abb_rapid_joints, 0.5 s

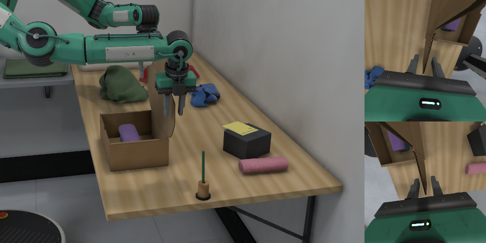R joints 62 0 -40 38 45 -93 -98, 761 -75 969, -10 15 -98, 86 52 -1, 31. L joints 38 41 -45 102 57 -92 -17, 575 237 972, 8 -15 -99, -86 -51 0, 35. Torso joints 798. Base. Camera 1151 -1442 1523, -24 89 -38, 96 27 2
T_ROB_R: MoveAbsJ [61.7,0.4,-40.1,37.6,44.7,-93.5,-97.9], vmax, fine, tool0;
T_ROB_R: g_MoveTo 31.4;
T_ROB_L: MoveAbsJ [37.7,40.7,-44.8,102.3,57.1,-92.0,-16.6], vmax, fine, tool0;
T_ROB_L: g_MoveTo 35.2;
Set_torso [798.0];
Set_base [0.0,0.0,0.0];

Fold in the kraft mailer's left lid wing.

T_ROB_R: MoveAbsJ [61.6,0.2,-40.2,37.3,44.6,-93.2,-98.0], vmax, fine, tool0;
T_ROB_R: g_MoveTo 21.4;
T_ROB_L: MoveAbsJ [37.4,40.6,-44.9,102.2,56.8,-91.5,-16.5], vmax, fine, tool0;
T_ROB_L: g_MoveTo 21.5;
